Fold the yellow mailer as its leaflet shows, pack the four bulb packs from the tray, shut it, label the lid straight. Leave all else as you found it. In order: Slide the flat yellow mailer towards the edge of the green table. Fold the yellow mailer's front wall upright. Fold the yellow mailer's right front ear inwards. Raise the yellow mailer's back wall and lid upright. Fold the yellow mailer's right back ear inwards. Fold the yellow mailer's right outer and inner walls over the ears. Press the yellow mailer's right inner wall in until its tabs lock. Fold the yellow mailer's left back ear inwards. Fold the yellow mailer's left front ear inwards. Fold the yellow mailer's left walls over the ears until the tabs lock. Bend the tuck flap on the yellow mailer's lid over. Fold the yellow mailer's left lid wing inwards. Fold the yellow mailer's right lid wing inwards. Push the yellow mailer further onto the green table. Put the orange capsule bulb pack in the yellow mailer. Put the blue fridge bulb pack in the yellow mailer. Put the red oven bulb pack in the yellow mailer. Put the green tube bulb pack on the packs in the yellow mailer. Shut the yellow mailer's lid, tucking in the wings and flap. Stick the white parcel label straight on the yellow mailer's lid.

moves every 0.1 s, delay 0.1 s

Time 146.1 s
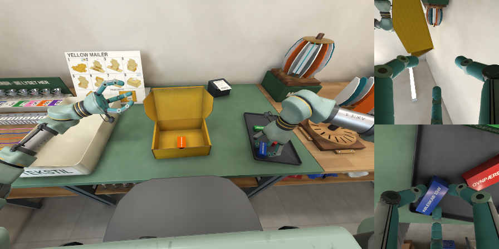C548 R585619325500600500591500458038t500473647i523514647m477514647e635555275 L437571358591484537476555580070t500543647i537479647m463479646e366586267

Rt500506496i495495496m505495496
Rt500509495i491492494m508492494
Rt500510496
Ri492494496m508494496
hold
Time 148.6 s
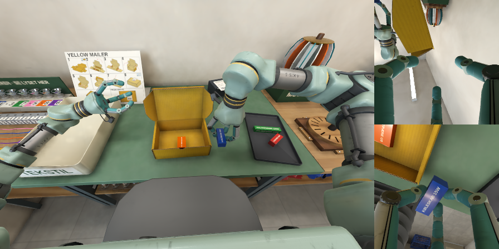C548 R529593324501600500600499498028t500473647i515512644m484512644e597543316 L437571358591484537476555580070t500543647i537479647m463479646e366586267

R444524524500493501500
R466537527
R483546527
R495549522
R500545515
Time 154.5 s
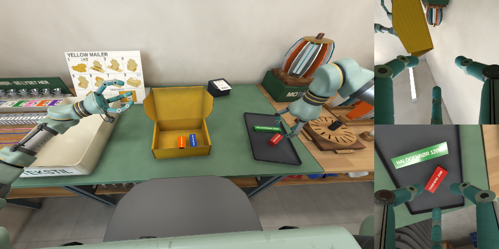C548 R604601336500600500562500422052t500466646i529517647m471517646e635548273 L437571358591485537476555580070t500543647i537479647m463479646e366586267

R501522497500502500500
R502534496500503500500
R503537496i501501500
R502534496
R501529497
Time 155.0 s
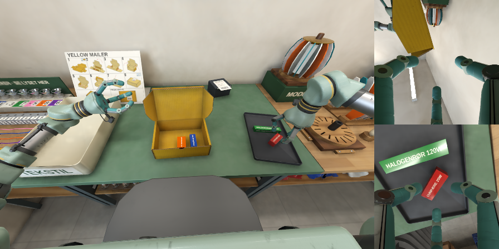C548 R605611335500600500560500420056t500464646i531518647m469518646e636551272 L437571358591485537476555580070t500543647i537479647m463479646e366586267

R500525498
R499522499
R499515499
hold
R500502499
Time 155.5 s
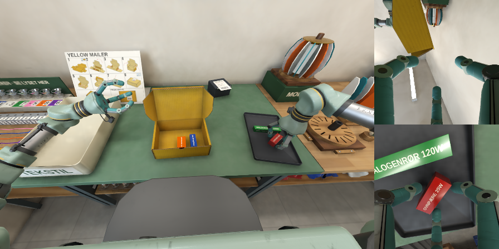C548 R605620335500600500560500420056t500464646i532518647m469518646e636555272 L437571358591485537476555580070t500543647i537479647m463479646e366586267

hold
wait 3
Rt500508500i492496500m507496500
Rt500511500i489494500m510494500
Rt500511500i489494500m510494500
Rt500512500i489493500m510494500
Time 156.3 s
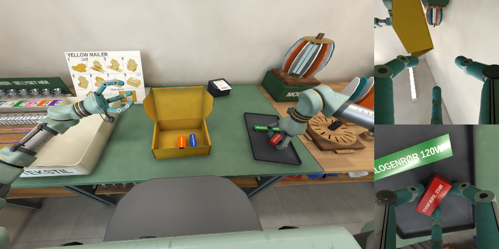C548 R605621335500600500560500420045t500470646i526515647m474515647e636555272 L437571358591485537476555580070t500543647i537479647m463479646e366586267

Rt500501499i499498499m503498499
Rt500504498i496496497m504496498
Rt500507496i492493495m507494496
Rt500510496i491493495m508493496
Rm506494496
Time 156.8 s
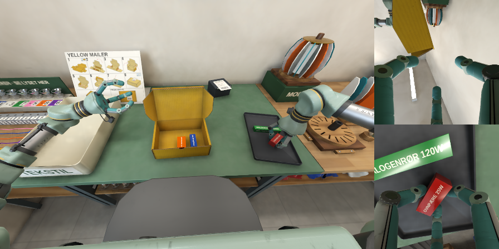C548 R605620335500600500560500420034t500473647i520513646m480513646e636555272 L437571358591485537476555580070t500543647i537479647m463479646e366586267

Rt500510497i491493496m508494496
hold
hold
R500484499
R498469499500501500500
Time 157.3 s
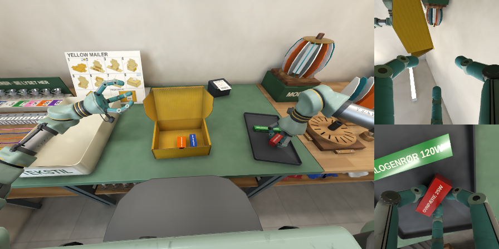C548 R605621335500600500560500420029t500473647i515512645m484512645e636555272 L437571358591485537476555580070t500543647i537479647m463479646e366586267

R489451499500506500500
R474442499500512500500
R451446499500522500500
R431456498500531500500
R417466498500538500500
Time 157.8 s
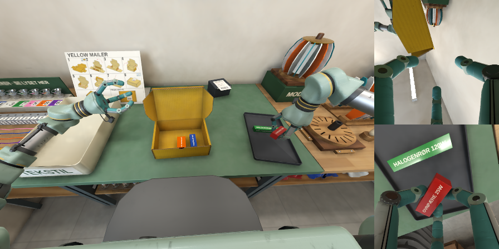C548 R599605335500600500552500414028t500473647i515512645m484512644e635551275 L437570358591485537476555580070t500543647i537479647m463479646e366586267

R411472497500541500500
R408477494500542500500
R408482491500543500500
R407489487500543501500
R407494484500544501500
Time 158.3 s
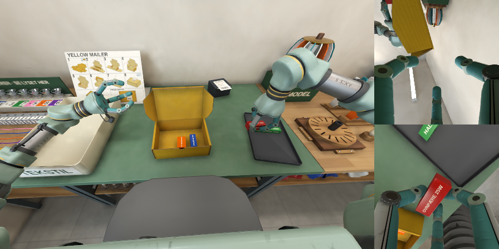C548 R565594334501600500502500400028t500473647i515512645m484512644e622549295 L437571358591484537476555580070t500543647i537479647m463479646e366586267

R407497483500544501500
R406498482500545501500
R407499484500545501500e416510548
R407500487500545501500e412504541
R408501492500545501500e412497533
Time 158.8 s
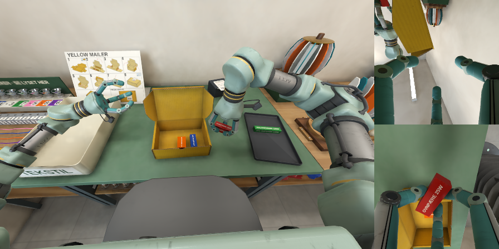C548 R529592329500600500446501416028t500473647i515512645m484512644e595554318 L437571358591484537476555580070t500543647i537479647m463479646e366586267

R408501498500546501500e410496526
R409502502500546501500i496493497m504494498e411497518
R412504505500545501500e412501511
R422511508500540501500e423505505
R436523509500533500500e438511500 Le501500502
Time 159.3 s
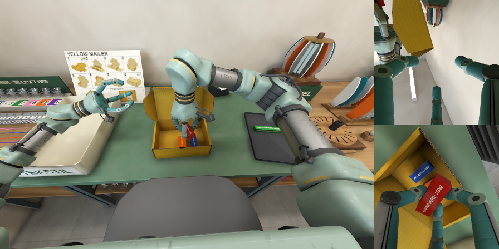C548 R493593328500600500408500462028t500473647i515512645m484512645e561552328 L437570357591484537477555580070t500543647i537479647m463479646e367585267

R457539511500523500500e459521498
R476548512501513501500e478531496
R491554511501506501500e492537496
R498552509
R500543506
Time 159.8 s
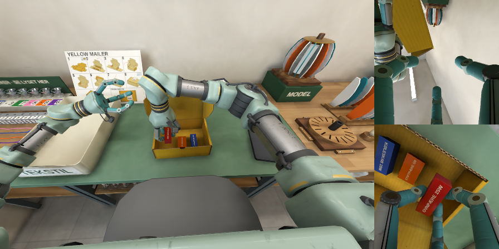C548 R475607333501600499400501492028t500473647i515512645m484512645e544560328 L438570357591484537476555580070t500543647i537479647m463479646e367585267

R501532502
R501519500
R501509499
hold
hold
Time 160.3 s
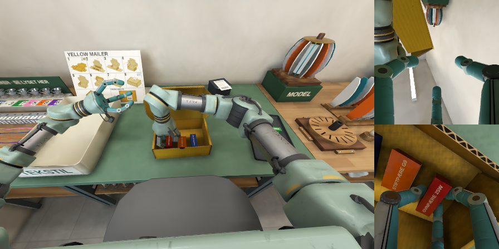C548 R475620334500600500400500493028t500473647i515512645m484512645e545569326 L438570357591484537477555580070t500543647i537479647m463479646e367585267

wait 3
R502498499
hold
R503498499
hold
hold
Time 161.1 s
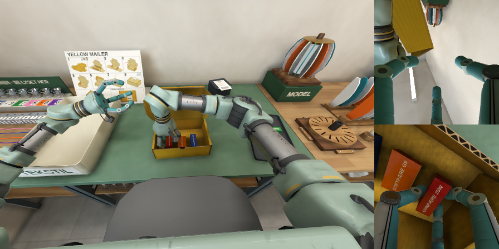C548 R475620334500600500400500493028t500473647i515512645m484512645e545569326 L438570357591484537476555580070t500543647i537479647m463479646e367585267

R501499499
hold
Rt500508497i497495498m502495498
Rt500503499i499498499m501498499
Rt500499500i501500500m499500500
Rt500498500i502501500m498501500
Rt500497500i503502500m497502500
Rt500496500i504502500m496502500
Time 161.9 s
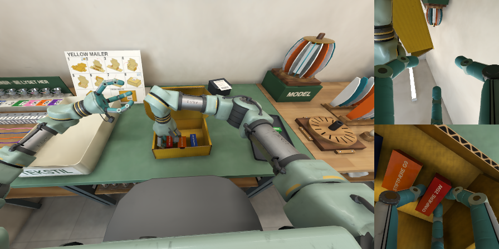C548 R475620334500600500400500493031t500471647i516513645m483513645e545569326 L438570357591484537477555580070t500543647i537479647m463479646e367585267

Rt500494499i510504501m490504501
Rt500497500i510503502m490503502
Rt500499500i508502502
Ri505501501m496501501
R501496499m498501500
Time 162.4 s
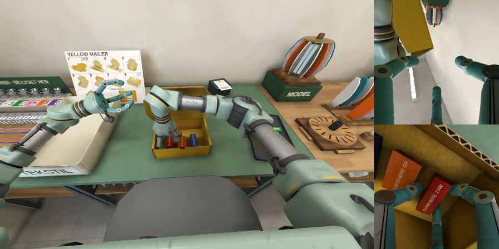C548 R475620334500600500400500493048t500465647i526516646m474516646e545569326 L438570357591484537476555580070t500543647i537479647m463479646e367585267

R501482498
R501465496
R504444491m499500500
R509432485500498500500
R527436482500493500500
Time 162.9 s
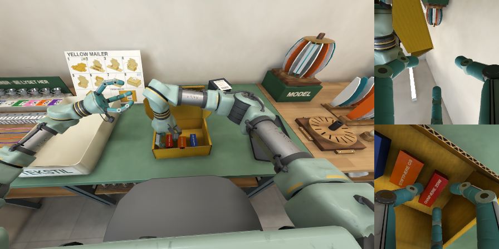C548 R476612334500600500400500493052t500466647i529517647m471517646e545564327 L438570357591484537477555580070t500543647i537479647m463479646e367585267

R547450481500487500500
R570469484500481500500
R585483486500477500500
R593491491499474500500
R595495497499473499500e592493478
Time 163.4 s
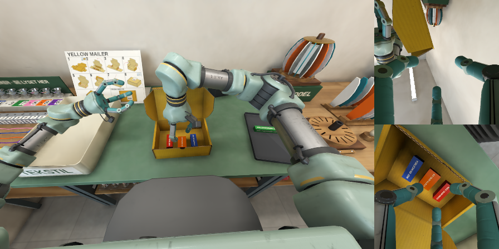C548 R493594328500600501403500476052t500466647i529517647m471517646e562551328 L438570358591484537477555580070t500543647i537479647m463479646e367585267

R593497507499472499500e589493471
R592498517500473499500
R590498526500473499500
R590498532500473500500
R589499535500473500500
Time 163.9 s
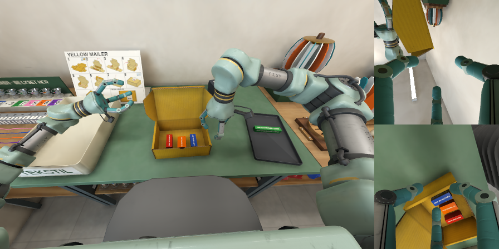C548 R529593331500600500418500443052t500466647i529517647m470517646e597547317 L437570358591484537476555580070t500543647i537479647m463479646e366585267

R589501535500473500500
R590503533500471500500
R590506529501470499500
R591510524501468499500
R592514519501467499500
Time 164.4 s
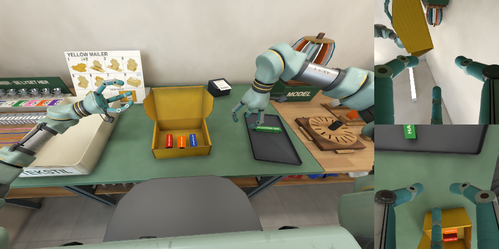C548 R563594344499600499444499417052t500466647i529517647m470517646e618543300 L437570358591484537476555580070t500543647i537479647m463479646e366585267

R593516516500466499500
R588516514500467500500
R565512510501476500500
R537507505
R514502501501494499500
